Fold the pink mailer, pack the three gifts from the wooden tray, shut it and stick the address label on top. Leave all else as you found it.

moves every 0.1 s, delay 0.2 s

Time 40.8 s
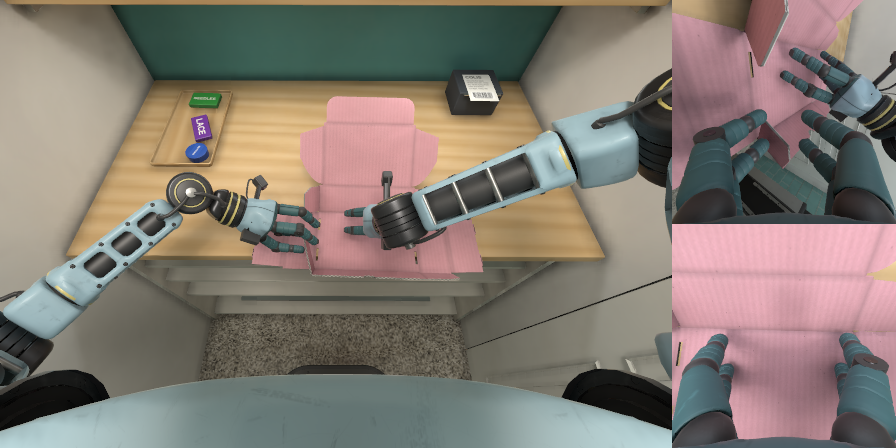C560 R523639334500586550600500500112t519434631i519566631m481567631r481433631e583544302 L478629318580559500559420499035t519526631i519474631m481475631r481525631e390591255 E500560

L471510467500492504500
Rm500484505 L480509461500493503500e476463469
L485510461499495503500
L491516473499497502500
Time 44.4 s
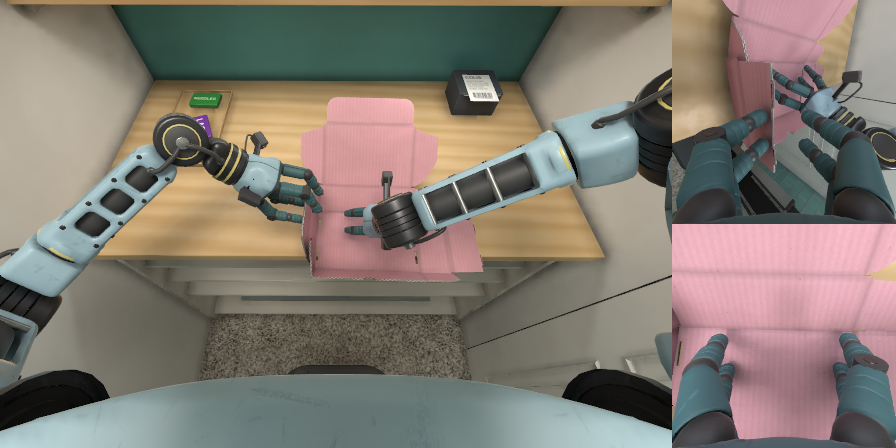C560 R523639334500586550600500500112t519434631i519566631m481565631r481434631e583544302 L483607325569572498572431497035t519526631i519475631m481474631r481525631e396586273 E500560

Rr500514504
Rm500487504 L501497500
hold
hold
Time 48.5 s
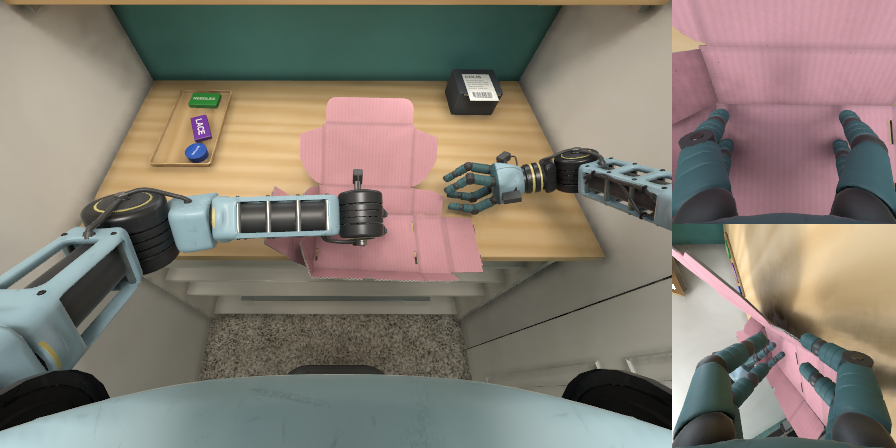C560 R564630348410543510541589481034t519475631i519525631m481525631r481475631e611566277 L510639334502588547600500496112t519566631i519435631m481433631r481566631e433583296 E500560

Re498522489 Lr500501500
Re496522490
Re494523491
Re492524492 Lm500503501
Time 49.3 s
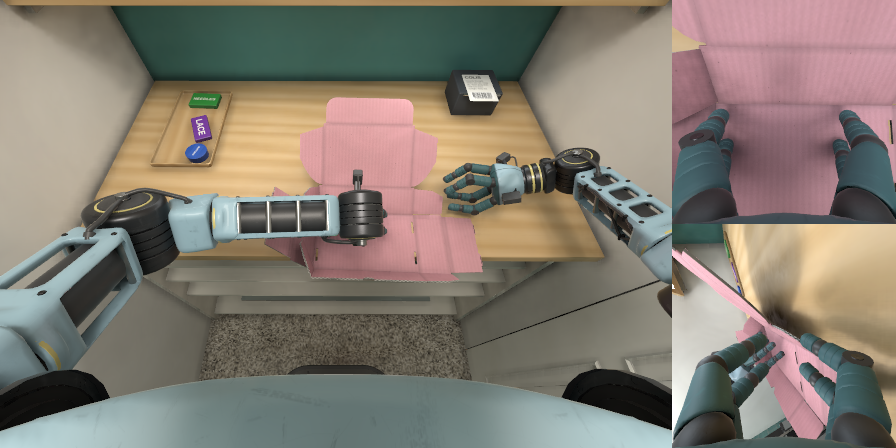C560 R564631348410544509541589481034t519475631i519525631m481525631r481475631e608583270 L510639334502588547600500496112t519566631i519435631m481433631r481566631e433583296 E500560

Re479525498
Re476525500
Re473524502 Lm500504502r500501500
Re471522504
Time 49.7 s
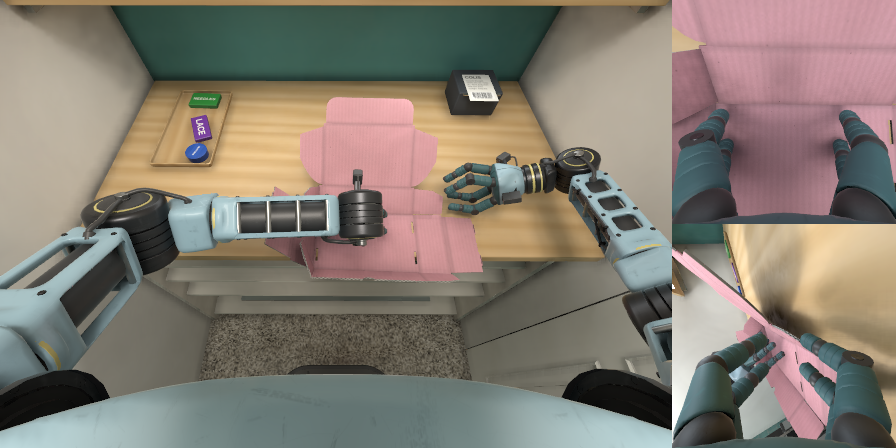C560 R564631348410543510541589481034t519475631i519525631m481525631r481475631e601592268 L510639334502588547600500496112t519566631i519435631m481433631r481566631e433583296 E500560

Re472518506
hold
Lr500501499
Lm500504501
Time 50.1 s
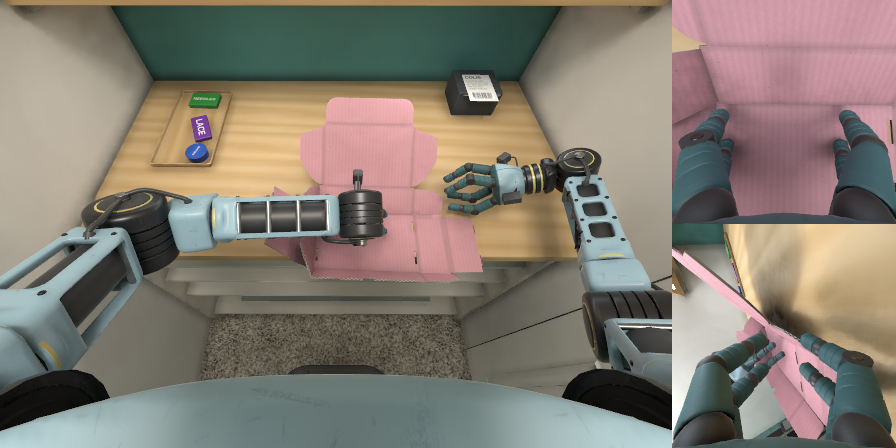C560 R564631348410543510541589480034t519475631i519525631m481525631r481475631e592598269 L510639334502588547600500496112t519566631i519435631m481433631r481566632e433583296 E500560

R500499500500500500500
R500499500
hold
R496501500 Lm500505502
R492504500
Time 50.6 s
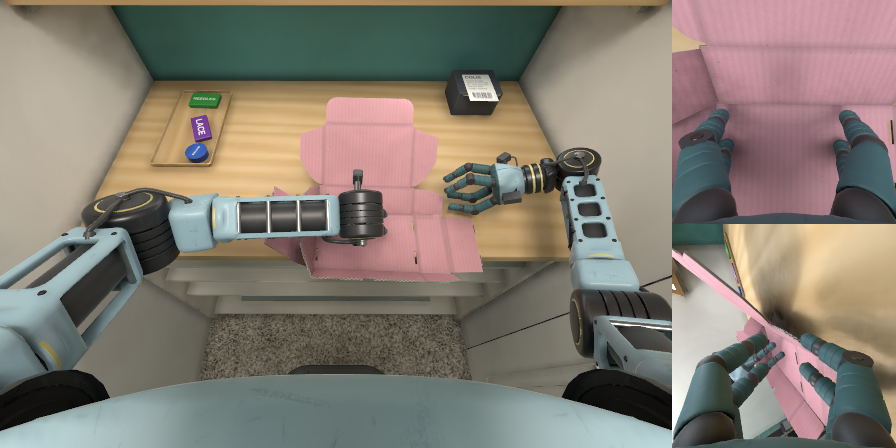C560 R564631348410543510541589480034t519475631i519525631m481525631r481475631e592598270 L510639334502588547600500496112t519566631i519435631m481433631r481566631e433583296 E500560

R487506500
R484506500
R484505500
R487503500
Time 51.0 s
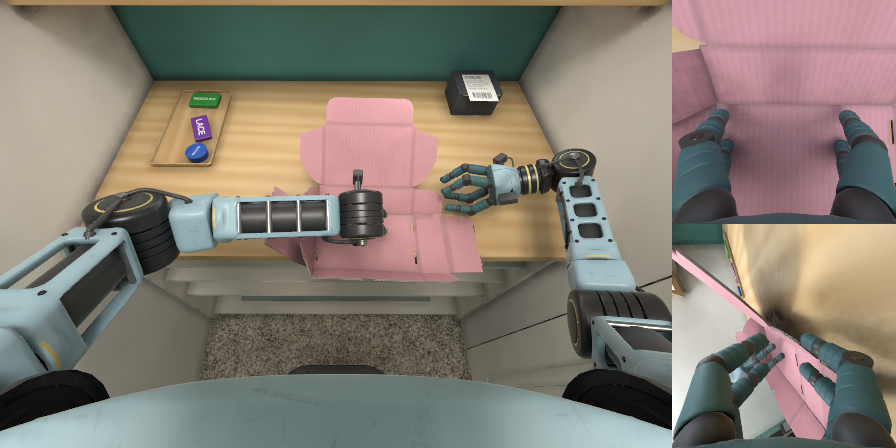C560 R561632348410543510541589480034t519475631i519525631m481525631r481475631e590600269 L510639334502588547600500496112t519566631i519435631m481433631r481566631e433583296 E500560

R491498497501498500500
R495492491502496500500 Lm500505502r500500501
R497487485503494499500e501504493
R496483481503492499500
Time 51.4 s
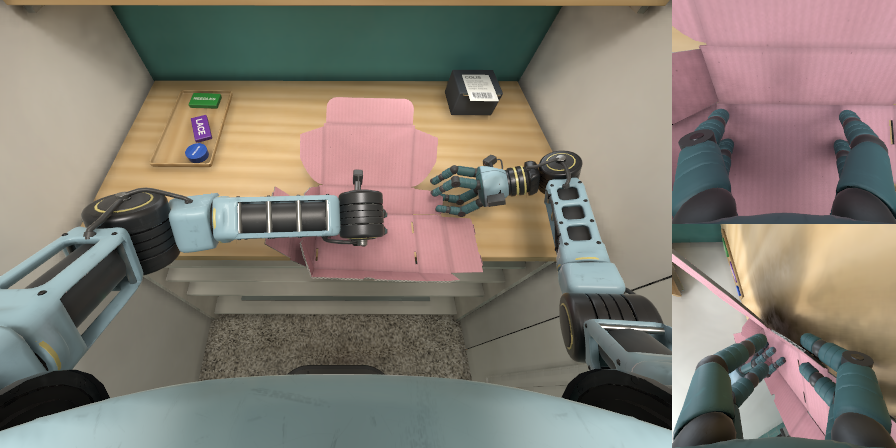C560 R557633348410543509541589481034t519475631i519525631m481525631r481475631e589601268 L510639334502588547600500497112t519566631i519435631m481434631r481567631e434583296 E500560

R492483479504492498500
R488483478505492497500
R482488482505494496500
R477495489505496495500 Lm500506503
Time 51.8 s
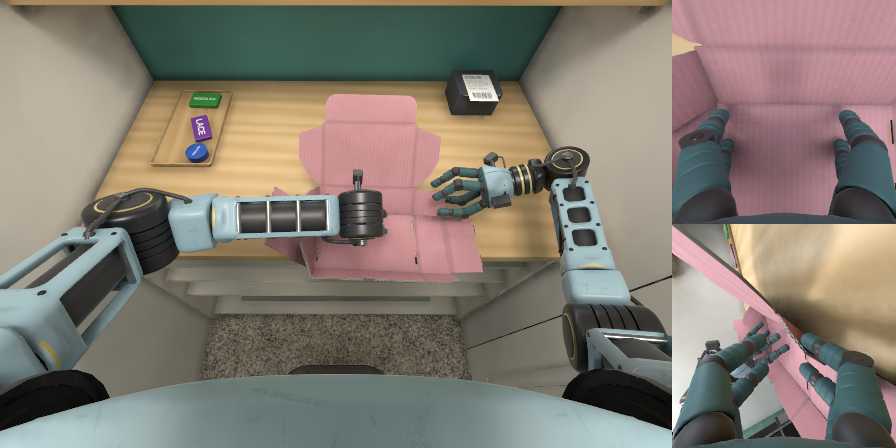C560 R555627341411545503545589489035t519475631i519526631m481525631r481475631e590603263 L510639334502588547600500496112t519566631i519435631m481434631r481566632e433583296 E500560

R473501494504500494500
R471504497504504493500 Lr500500499
R468506498503509494500 Lm500506502
R467506499501513495500m500510502e487514480 Lr500500499
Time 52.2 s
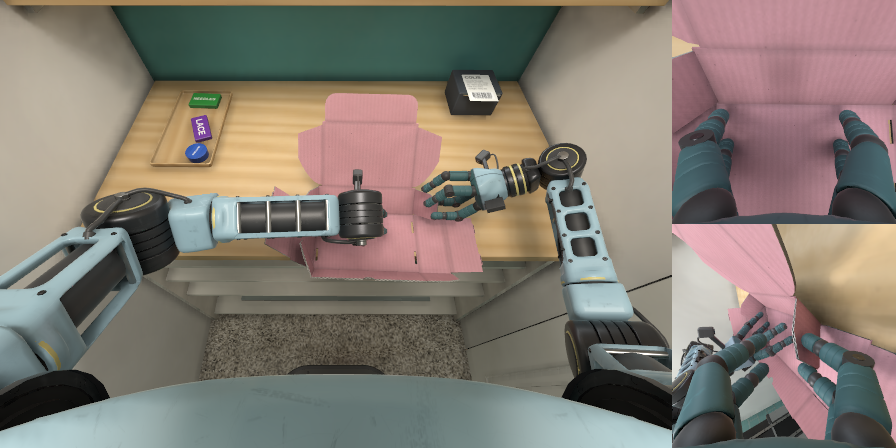C560 R547625337415553504553585496035t519475631i519526631m481517629r481475631e590605259 L509639334502588547600500497112t519566631i519435631m481433631r481566632e433583297 E500560

R468505501500513497500m500516504 Lm500507502
R472505503500511499500i500497501m500521505
R476507502499506501500i500494502m500522504 Lm500508503
Ri500491502m500524503
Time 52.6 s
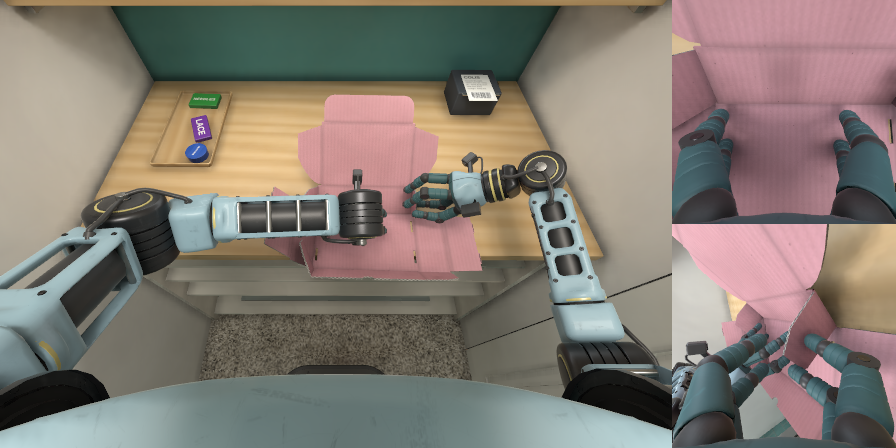C560 R538625338421558519557581488041t519475631i519532629m481514629r481475631e586608253 L509639334502588547600500497112t519566631i519435631m481432630r481566631e433583297 E500560

R493508498i500488503m500525502 L499506501m500509503
R502508495i500486503m500526501 Lm500510503
R512507490i500484503m500527501
R522506486i500483502m500529500 Lm500511504
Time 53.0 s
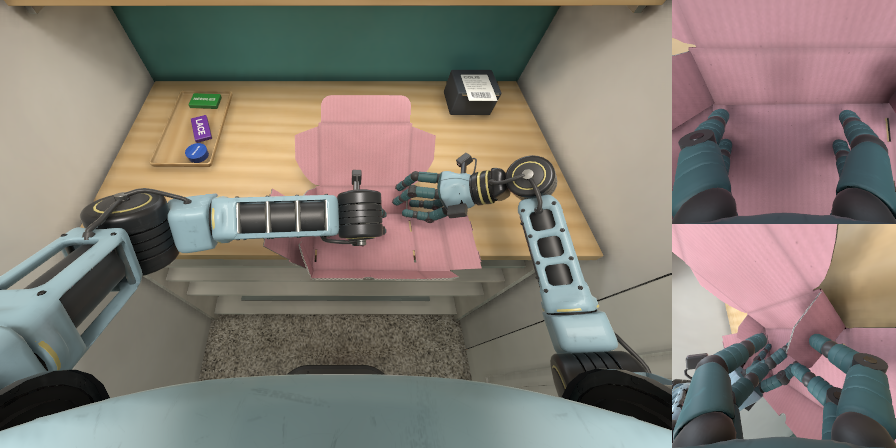C560 R537625338423559523558580486042t519475631i519533630m481516630r481475631e586609252 L509639334502588547600500497112t519566631i519435631m481432630r481566631e433583297 E500560

R532507481i500483500m500529500e511497481 Lr500500501
R540509475499498501500i500484499m500527500e512496474
R544511469i500487497
R547513465i500502499m500492501
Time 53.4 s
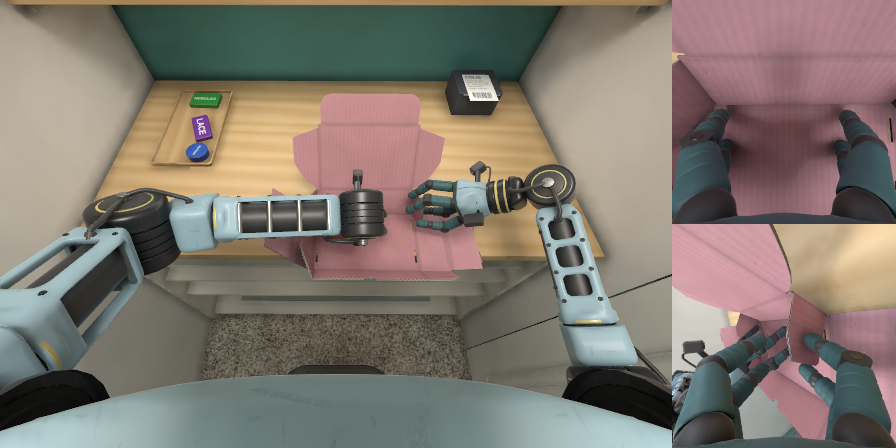C560 R548627330421558520556582486029t519475631i519519633m481541631r481475631e591608244 L510639334501588547600500497112t519566631i519435631m481433631r481567631e434583297 E500560

R541513459499500499500i500508499m500482501 Lm500510504
R530511452499500498500i500509500m500482500e505492455
R518508445e498492448 Lr500498501
R510505441499499498500i500503500e492490445
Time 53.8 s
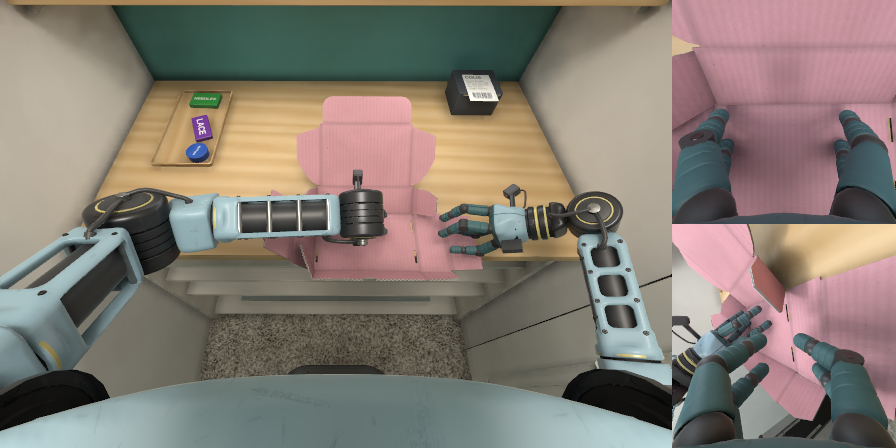C560 R562631316422559520557581486031t519475631i519522631m481531632r481475631e594605230 L509639334501588547600500497112t519566631i519435631m481433631r481567631e433583297 E500560

R501504445499499498500
R492505453 Lm500511504
R482505467499499499500m500499500
R474505482 Lm500512503
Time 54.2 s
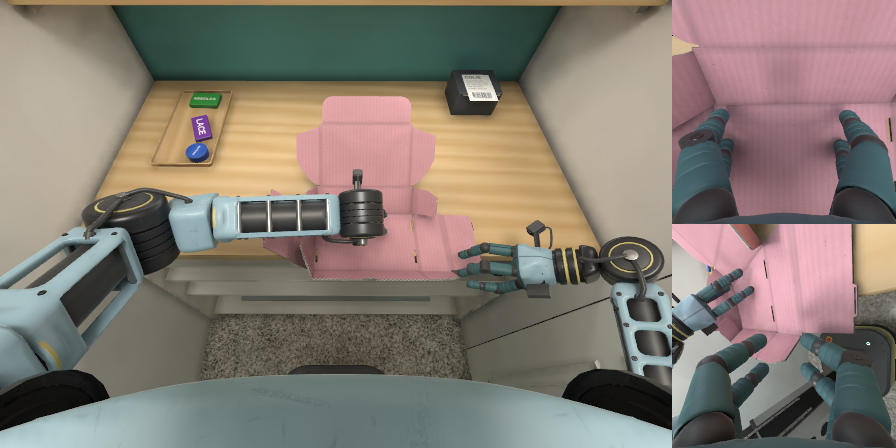C560 R563633297423561520559579486034t519475631i519525631m481526631r481475631e591602211 L509639334501588547600500497112t519566631i519435631m481433631r481567631e434583297 E500560

R469505494
R468505499
R476501504500501501500 Lr500497501
R488496510
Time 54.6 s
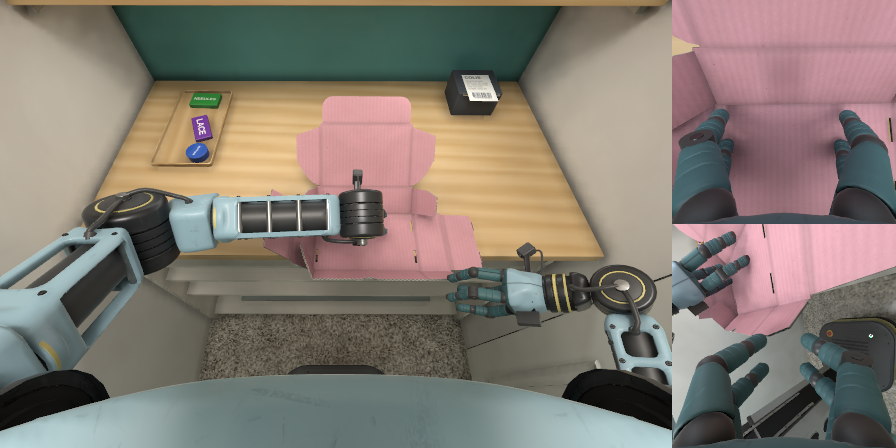C560 R553635292424562519560579486034t519475631i519525631m481526631r481475631e587601206 L509639334501588547600500497112t519566631i519435631m481433631r481567631e434583297 E500560

R498491517500502502500e499508514 Lm500512504
R503488523501502503500
R501486526
R496485527501499503500 Lr500496501
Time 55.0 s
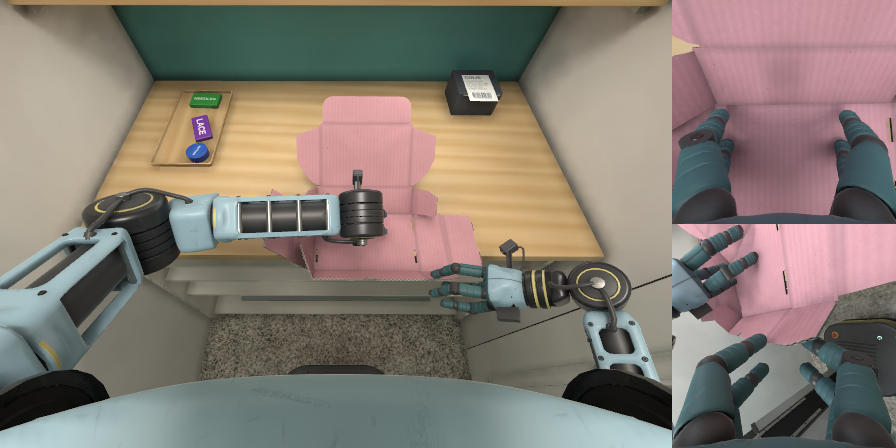C560 R550633296423560520558580485034t519475631i519525631m481526631r481475631e586603210 L509639334501588547600500497112t519566631i519435631m481433630r481567631e434583297 E500560

R492489527500496502500
R489495527500493501500
R486500527500490500500i500498499 Lm500513505
R483502527501488500500 Lr500496502
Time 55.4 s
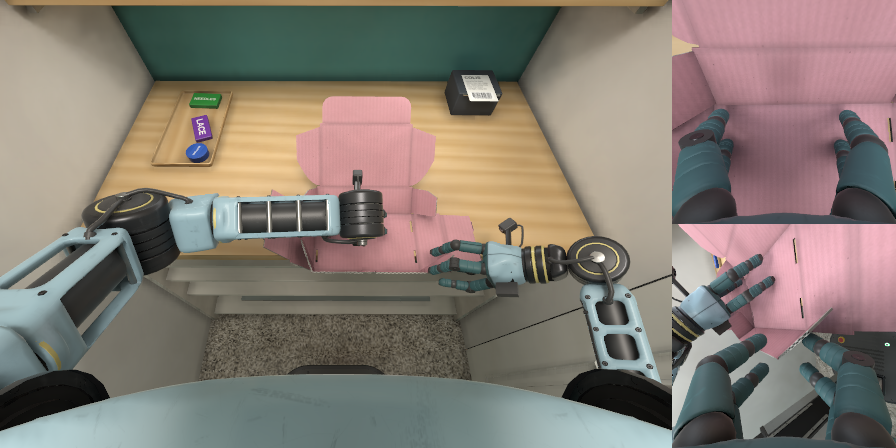C560 R548628306420558518556582487036t519475631i519527632m481526631r481475631e589606221 L509639334501588547600500497112t519566631i519435631m481433630r481567630e434583297 E500560

R480500522501488500500
R476497516501488500500 Lm500514505r500496502
R479496509500490500500i500499500
Rm500498500
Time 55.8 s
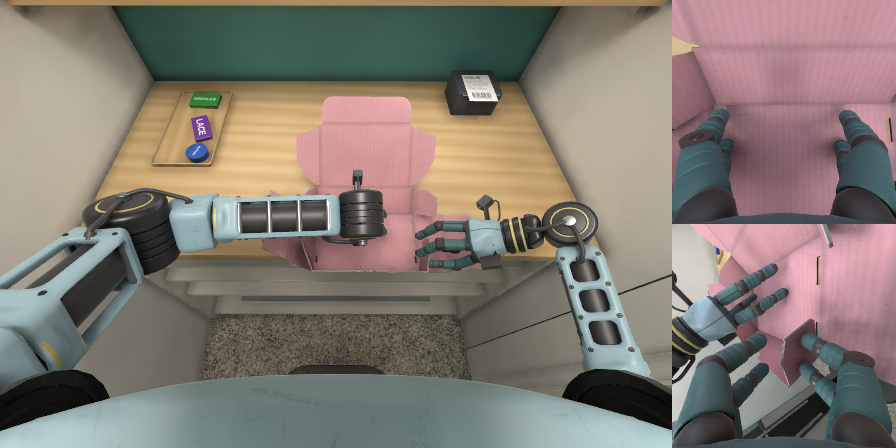C560 R541628314418558506558582496034t519475631i519525631m481527631r481475631e591608236 L509639334501588547600500497112t519566631i519435631m481433631r481567631e434583297 E500560

Ri500500501 Lr500495502
Ri500501500
Rm500498500 Lm500514504
R499500500m500497500 Lm500515504
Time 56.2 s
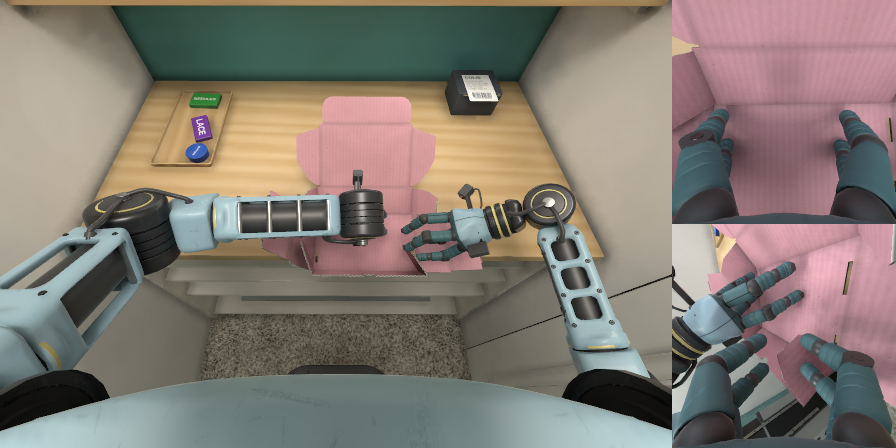C560 R538628315418558501558582499034t519475631i519525631m481527631r481475631e591608240 L509639334501588547600500497112t519566631i519435631m481433631r481567631e434583297 E500560

R494500500500499500500e495503501
R487500499500497500500
R486500499500497500500
R490500499 Lr500494502
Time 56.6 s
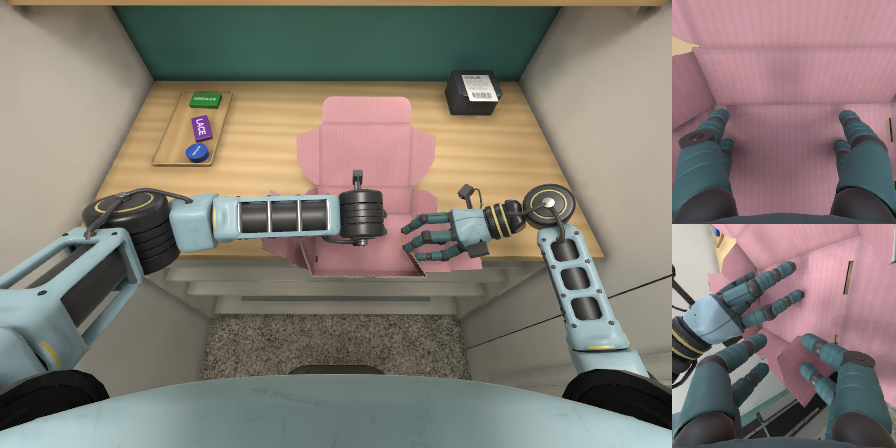C560 R536627315418558500558582500035t519475631i519526631m481525631r481475631e590609240 L509639334501588547600500497112t519566631i519435631m481433631r481567631e434583297 E500560

R501500501500499501500 Lm500515504
R510499502
R520499504500500500500
R529499505m500501500 Lr500493503
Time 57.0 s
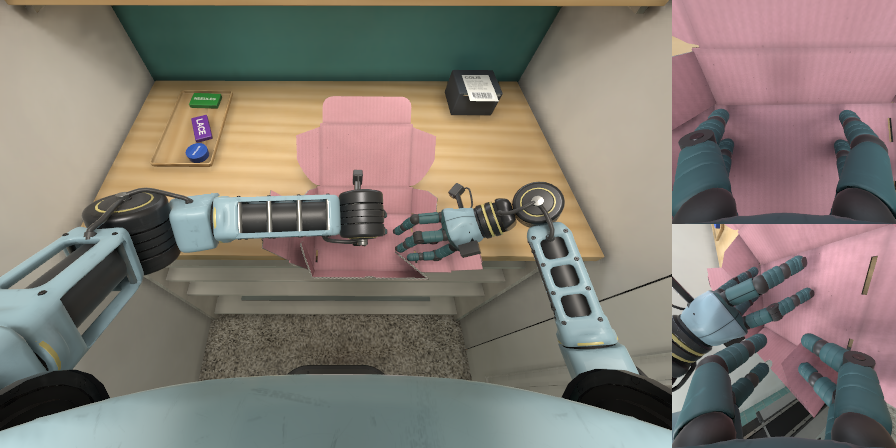C560 R536627315418557498557582501035t519475631i519526631m481524631r481475631e590609241 L510639334501588547600500497112t519566631i519435631m481434631r481567630e434583297 E500560

R537501503500503499500
R544504498500506498500m500502500e511494487
R547507491500509497500 Lm500515505
R548510486500511496500
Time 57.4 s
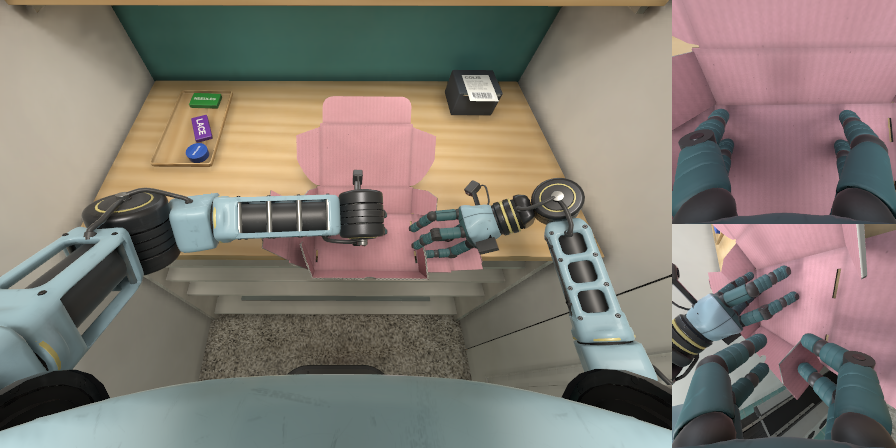C560 R546627316418558500558582500035t519475631i519526631m481524631r481475631e594606240 L510639334501588547600500497112t519566631i519435631m481434631r481567631e434583297 E500560

R542511478499511496500 Lr500492503
R532511469499509496500
R522510462499508496500e494493454 Lm500516505
R515509458499506496500e489493453
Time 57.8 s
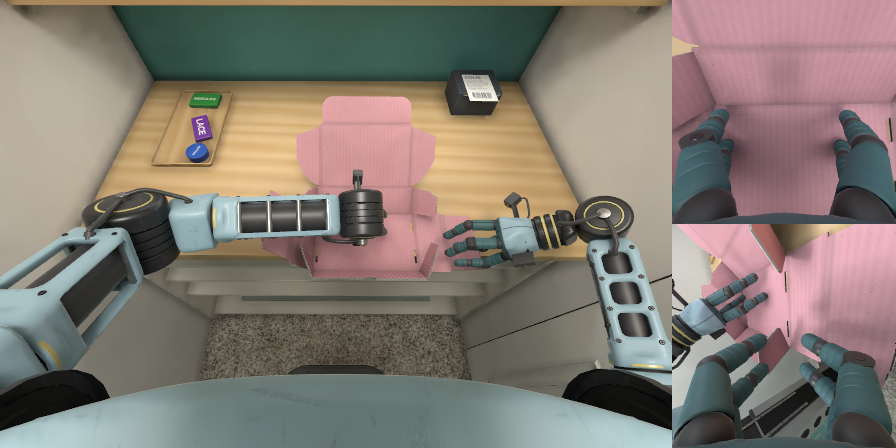C560 R562631311421561511560579492035t519475631i519526631m481526631r481475631e596604228 L509639334502588547600500497112t519566631i519435631m481433631r481567631e433583297 E500560

R510514467499504497500
R505522482
R501526498
R499524509500500500500 Lm500516505
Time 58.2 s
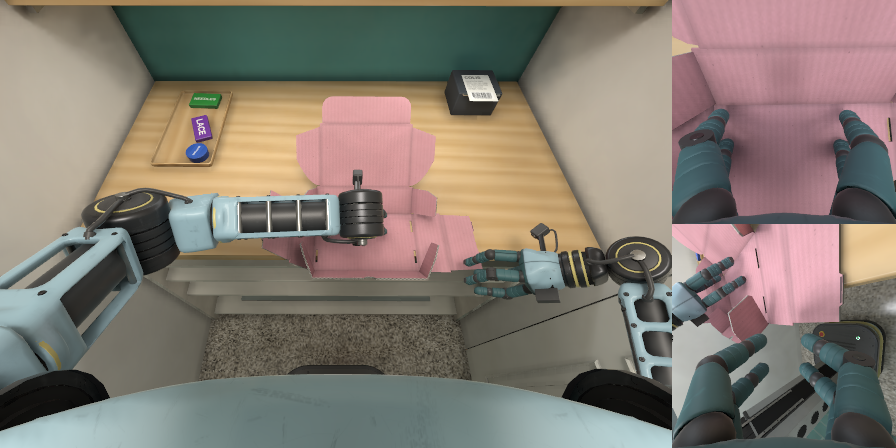C560 R568635298425564516563577487035t519475631i519526631m481526631r481475631e593602215 L510639334501588547600500497112t519566631i519435631m481434631r481567631e434583297 E500560

R499515518
R499505524
R500492522500499499500 Lr500492503
R501481514500498499500
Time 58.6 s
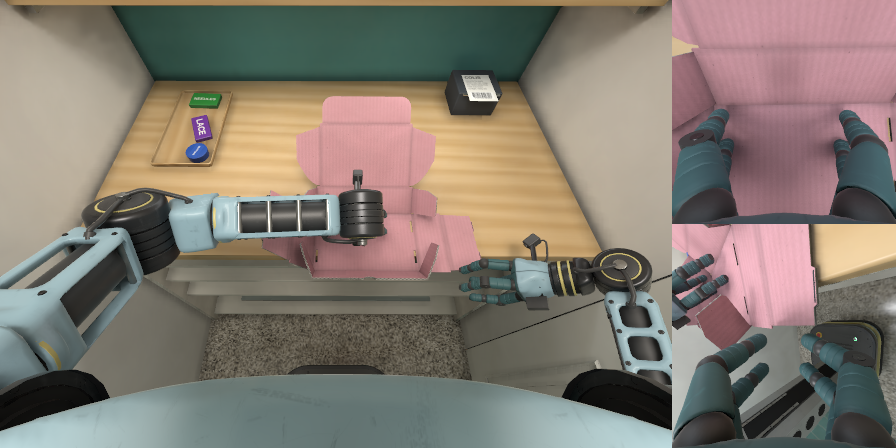C560 R568642302425564516562577487035t519475631i519526631m481526631r481475631e593604219 L509639334501588547600500497112t519566631i519435631m481434631r481567631e434583297 E500560

R499472511500496499500
R497468516500494498500i500499500e511498523 Lm500517505
R493467525500493497500
R489467531499492496500 Lr500491502
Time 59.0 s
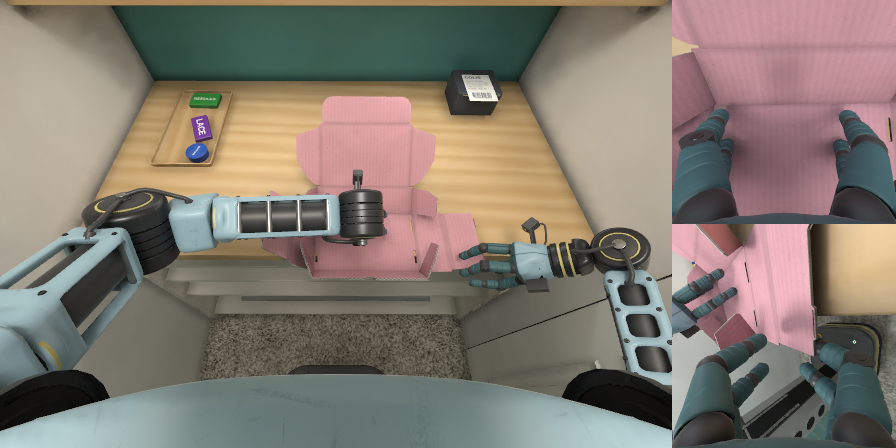C560 R568634308425565512564576490036t519475631i519526631m481526631r481475631e597603226 L509639334501588547600500497112t519566631i519435631m481434631r481567631e434583297 E500560

R485467533499492495500i500498500
R480467533500493495500m500499500
R471468527500495496500 Lm500516504
R462471517500497498500e494501531
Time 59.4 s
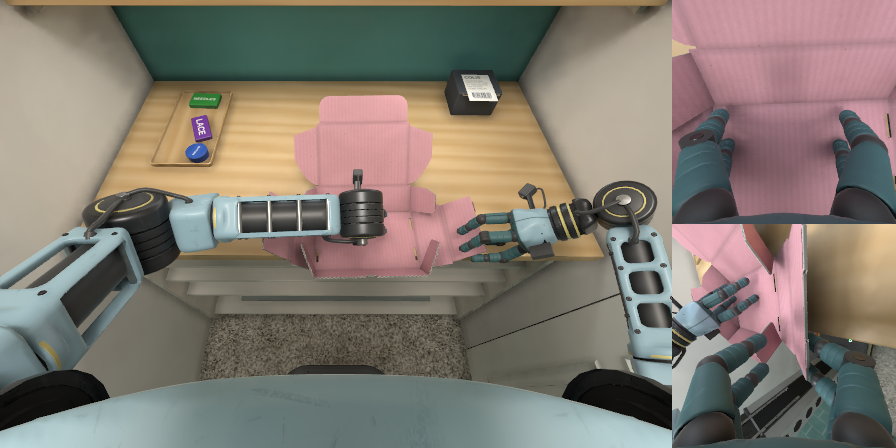C560 R564624317428569505569573495035t519475631i519526631m481528631r481475631e601601242 L509639334501588547600500497112t519566631i519435631m481435632r481565631e433583297 E500560

R455477509501499501500m500497499e488506521 Lr500493503
R451484504501500504500m500496499e483510514 Lm500515504
R450491502501500507500e481511509
R453496502501500510500e479513504 Lm500514504
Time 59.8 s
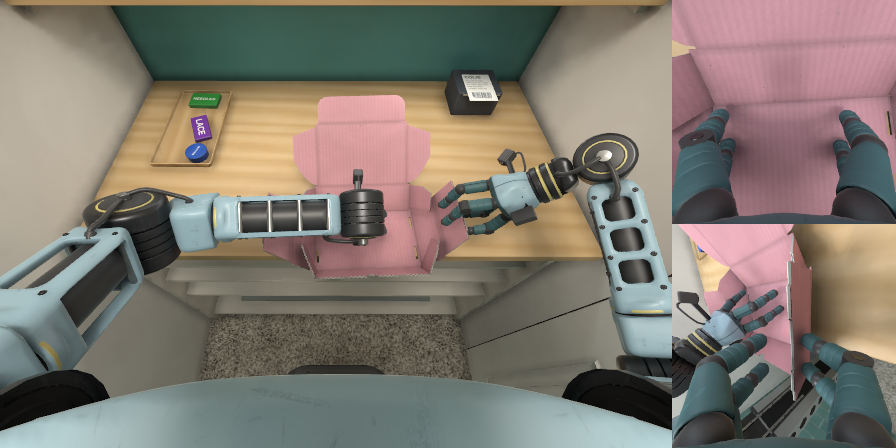C560 R548614323429570502570571498034t519475631i519525631m481527631r481475631e598602251 L509639334501588547600501497112t519566631i519435631m481436632r481566631e434583297 E500560

R460501501501500511500m500497500 Lm500513504
R469504501500500510500m500496500 Lr500492503
R479505500500500507500
Lm500513504
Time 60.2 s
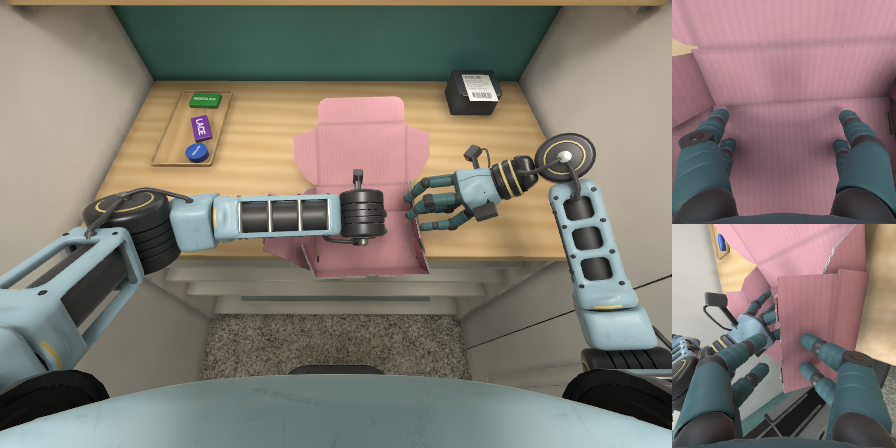C560 R535613324422562503562578498034t519475631i519525631m481526631r481475631e591606252 L509639334501588547600500497112t519566631i519435631m481435632r481566631e434583297 E500560

R502499500500501500500 Lm500513504
R514495499500501497500 Lm500512504r500493503
R528492499500500494500m500499500
R539492498500500492500m500501500e518489500
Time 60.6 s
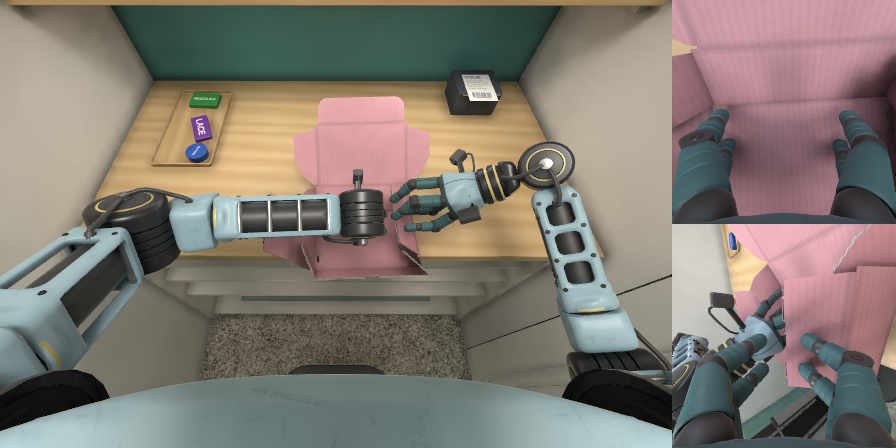C560 R532613324420560503560580498034t519475631i519525631m481523631r481475631e591606252 L510639334501588547600500497112t519566631i519435631m481435631r481566631e434583297 E500560

R546493498500501491500
R549495497500502492500m500502500e528481492 Lm500511503
R550498494500504497500m500502501e528481482
R550502490500507503500e520488472
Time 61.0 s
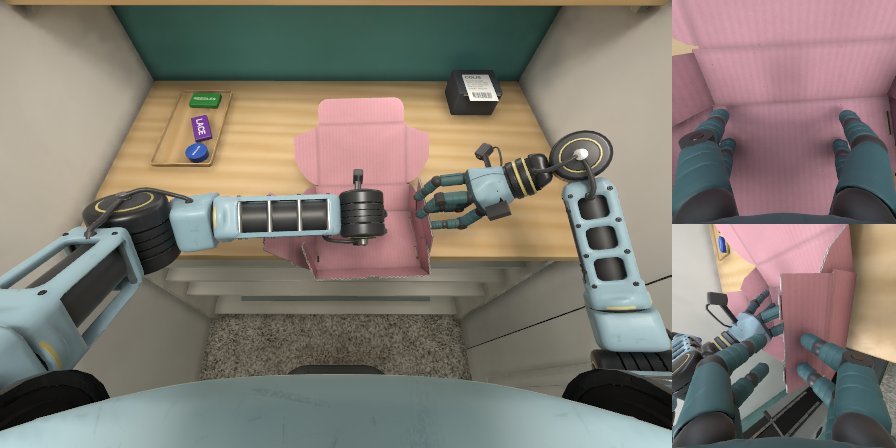C560 R546611323426567504567574498034t519475631i519525631m481523631r481475631e599601251 L510639334501588547600500497112t519566631i519435631m481435632r481566632e434583297 E500560

R545504489500509507500m500501500 Lm500510503
R538504490500509507500
R526503493500507505500 Lr500494502
R513502496
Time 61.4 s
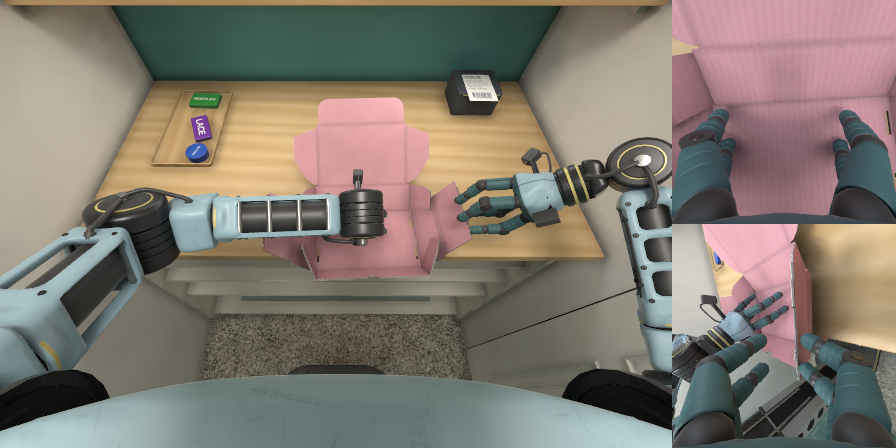C560 R564611320424564510564577492034t519475631i519525631m481525631r481475631e604598241 L509639334501588547600500497112t519566631i519435631m481435631r481565632e433583297 E500560

Lm500510503
hold
Lm500509503
hold
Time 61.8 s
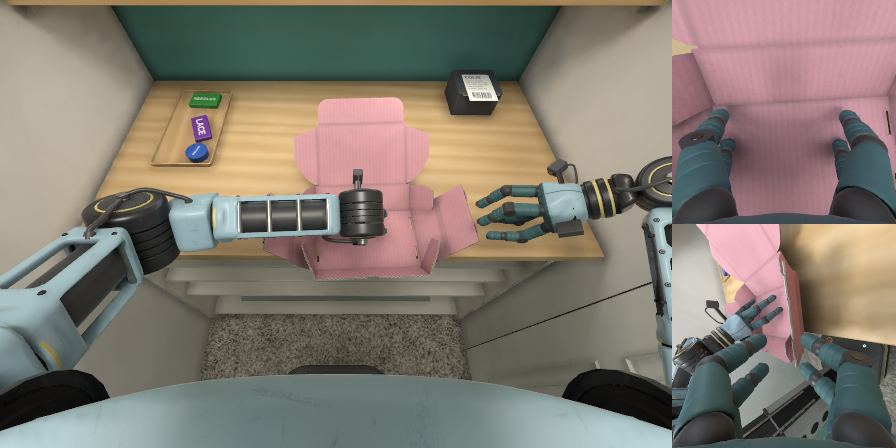C560 R569612319422562514561579489034t519475631i519525631m481525631r481475631e604599238 L510639334502588547600500497112t519566631i519435631m481435631r481565632e433583297 E500560

hold
hold
R498499500 Lm500509503r500495501
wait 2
Lm500508503
Lr500496502
hold
R499501499500501501500t500493500i500507500m500507500r500493500
R500505497499505504500t500481500i500519500m500519500r500481500
R502511495497510508500t500482500i500519500m500519500r500481500
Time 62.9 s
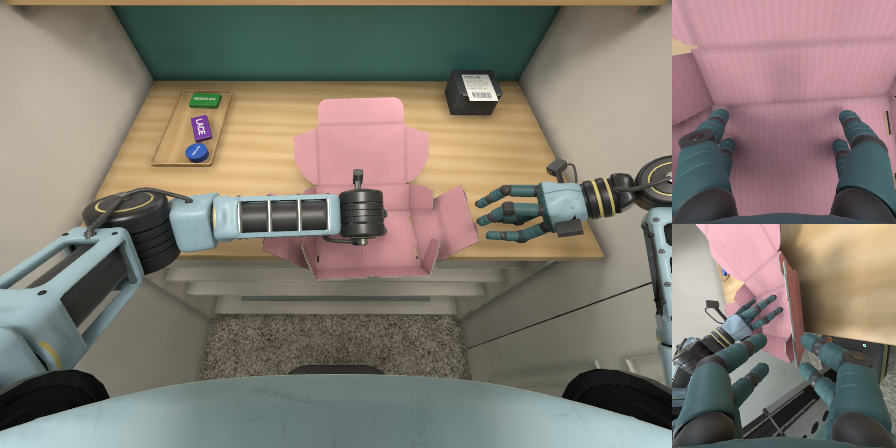C560 R568612319422561514560579489037t519473631i519526631m481526631r481473631e604599238 L510639334501588547600500497112t519566631i519435631m481435631r481565631e434583297 E500560

R503517492495516512500t500488500r500487500
R503521490494520514500 Lm500507503
R503523489493523516500
R503523488493523516500m500501500 Lr500497502
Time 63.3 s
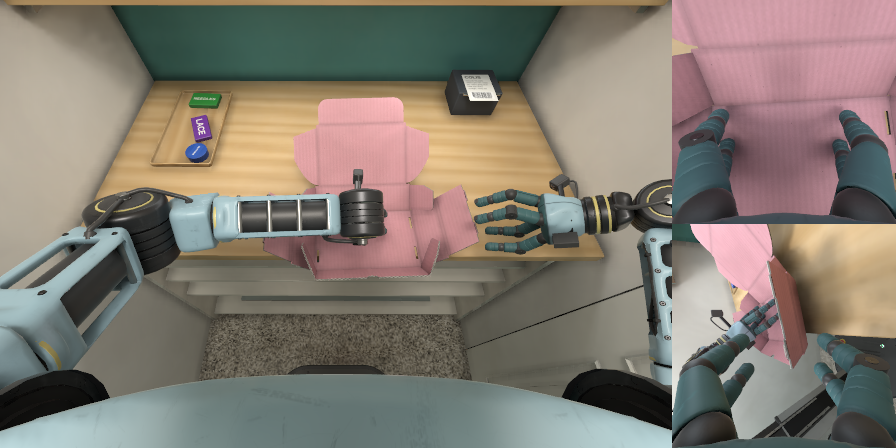C560 R569617317418552525547585476072t519455631i519544631m481544631r481456631e598602230 L510639334501588547600500497112t519566631i519435631m481435631r481565631e433583297 E500560

R503524488493523516500e465512468 Lr500497501
R503524488493523516500 Lm500507502
R503524489493523516500
R502523489493523516500 Lm500506502r500498501
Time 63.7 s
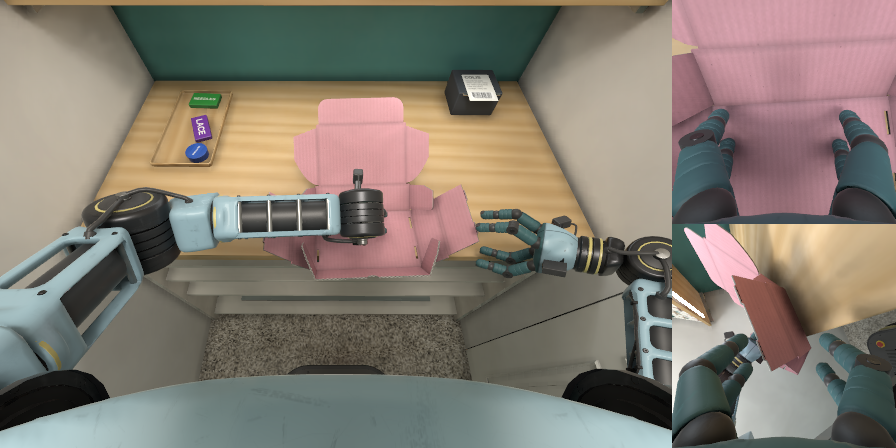C560 R571625313419538545519589459074t519455631i519545631m481545631r481455631e586607218 L510639334501588547600500497112t519566631i519435631m481435632r481565631e434583297 E500560

R502523489493523516500 Lm500506502
R499522490493522515500
R488517495494516511500
R476509500496509506500
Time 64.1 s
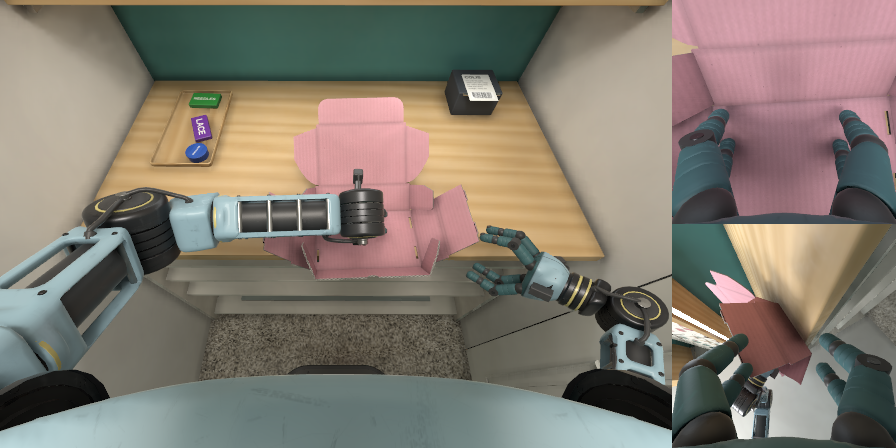C560 R572634310430526566484585450074t519455631i519545631m481545631r481455631e574608209 L510639334501588547600500497112t519566631i519435631m481435632r481566631e434583297 E500560

R469500501497503502500
R468494498496500500500e484497491 Lm500505501
R468491496495498500500
R468491497496498500500 Lm500504501
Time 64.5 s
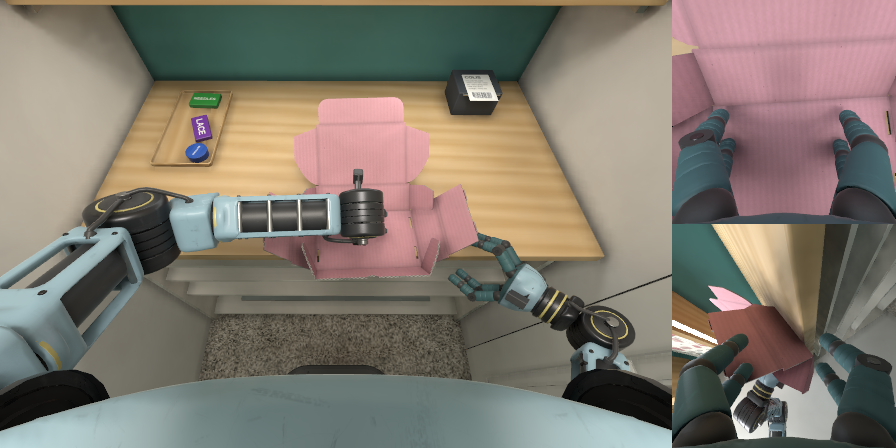C560 R563634310432527568479582447074t519455631i519545631m481545631r481455631e566607205 L510639334501588547600500497112t519566631i519435631m481435631r481566631e434583297 E500560

R468491499
R471491503500500500500 Lm500504502
R480490510504501500500 Lr500498500
R489490515506501500500 Lm500504502
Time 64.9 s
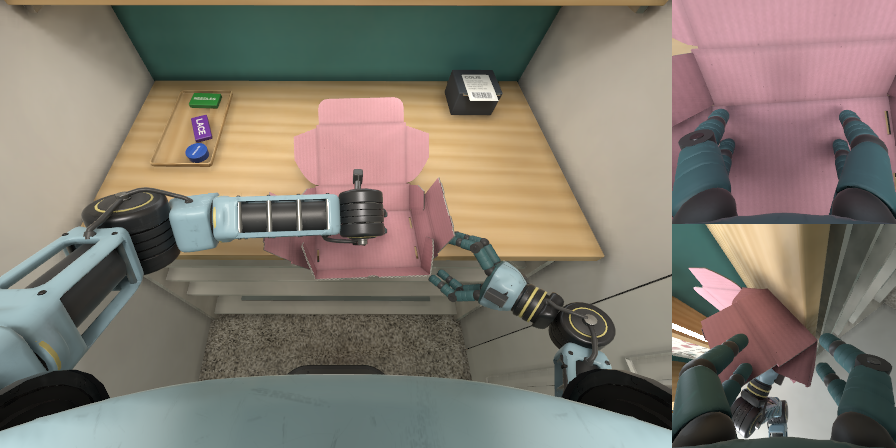C560 R552631309431529567480580444074t519455631i519545631m481545631r481455631e561606202 L510639334502588547600500497112t519566631i519435631m481435631r481566631e434583297 E500560

R495492516505501500500
R497495514 Lr500499501
R498497510 Lm500504502
R498499506m500496501
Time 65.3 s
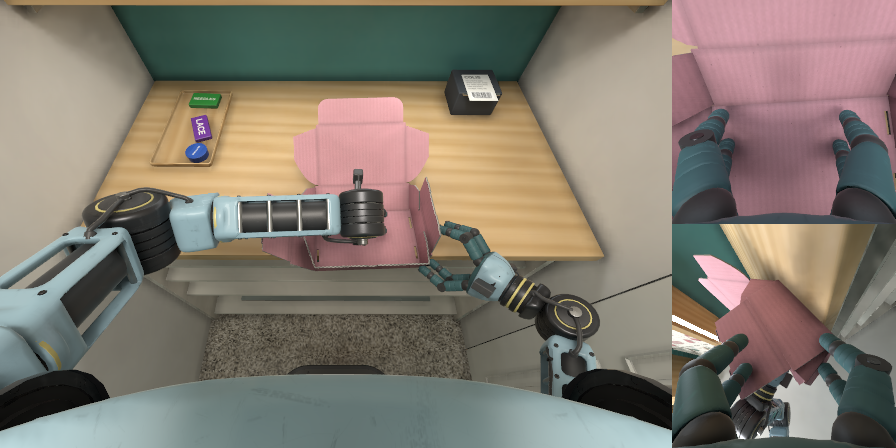C560 R549628314432525569479583449074t519455631i519545631m481548631r481455631e560607205 L509639334501588547600500497112t519566631i519435631m481434631r481565631e433583297 E500560

hold
Rm500495501
Rm500494501 Lm500503501
Rt500507500i500493500m500498501r500507500 Lr500501500
R497500503501500499500t500511500i500488500m500499500r500512500
R496501504501499497500t500511500i500488500
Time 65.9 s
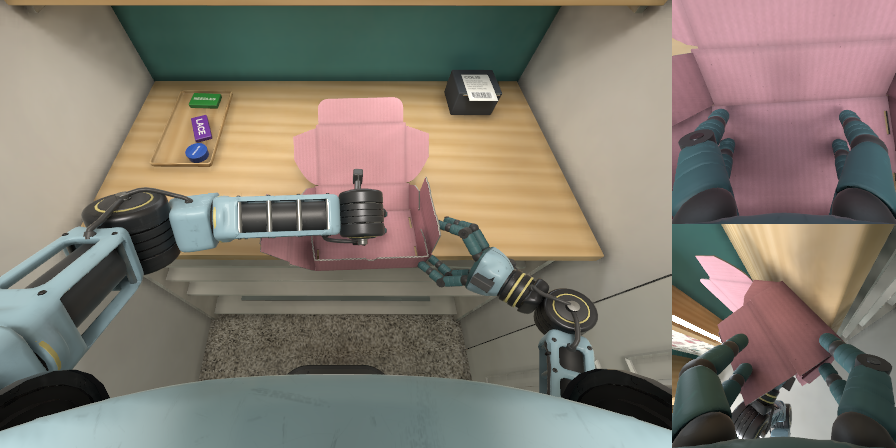C560 R549628315432525569479583449073t519455631i519545631m481548631r481455631e561608206 L510639334502588547600500497112t519566631i519435631m481434632r481565632e433583297 E500560

R494501503501497493500t500512500i500488500m500499500r500512500
R493501502501495489500t500505500i500495500r500511500
R492502500502494486500t500505500i500495500r500505500 Lr500500499
R491502500502493484500i500496500r500505500e507500501
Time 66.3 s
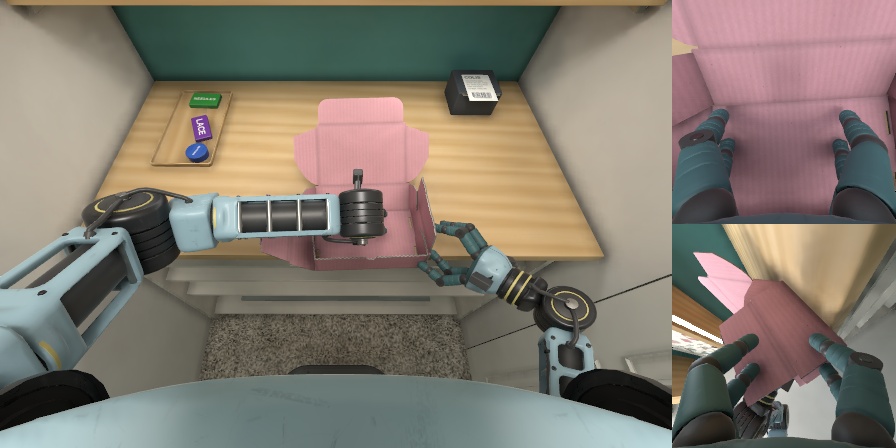C560 R548628315431528567485585449045t519470631i519531631m481548630r481466631e562608206 L510639334502588547600500497112t519566631i519435631m481435632r481566632e433583297 E500560

R491502499502493482500t500502499i500498499m500496500r500503499 Lm500502500
R490502499502492481500t500505498i500492498m500489501r500511498 Lr500501500
R490502498502491481500
R491502498502491481500 Lm500502501
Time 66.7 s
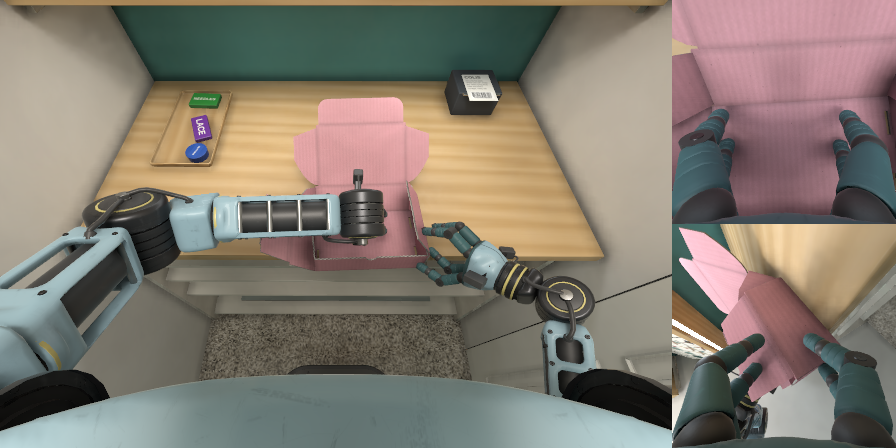C560 R545629315433542561509586450037t519474630i519526631m481545631r481467631e565608207 L510639334501588547600500497112t519566631i519435631m481434631r481566631e433583297 E500560

R492503498502491481500t500501500
R492503498502492482500m500495500
R493503499501492483500
R494502499501493486500
